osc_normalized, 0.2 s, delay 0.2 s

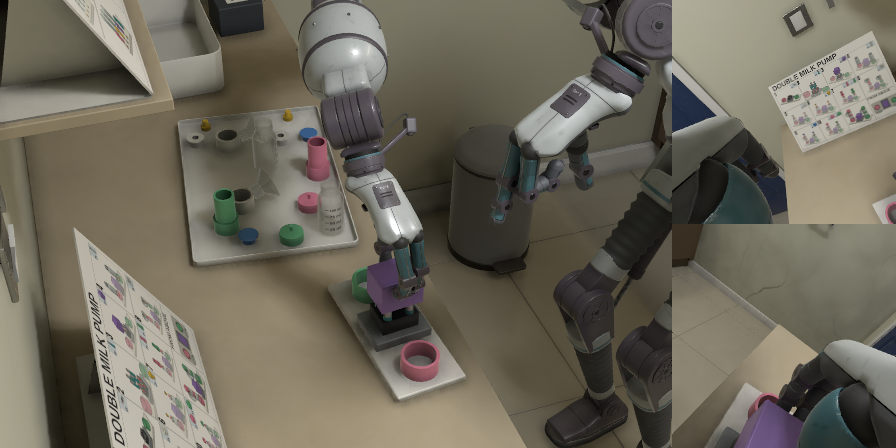R 709 66 135, 1 2 -100, 12 99 3, 52, tips 22 22 153, 34 94 154, 9 94 154. L 645 295 413, 0 0 -100, -100 0 0, 83, tips 22 14 152, 22 -126 154, 8 -54 93. Base. Camera 1371 1058 1213, -38 -67 -64, -87 50 -1

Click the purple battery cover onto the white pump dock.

[0.001, 0.001, -0.031, 0.000, 0.000, 0.000, 0.38, 0.000, 0.000, 0.000, 0.000, 0.000, 0.000, 0.000, 0.000, 0.000, 0.000, 0.000, 0.000, 0.000, 0.000, 0.000, -0.40, 0.000, 0.000, 0.000, 0.000, 0.000, 0.000, 0.000, 0.000, 0.000, 0.000, 0.000, 0.000]
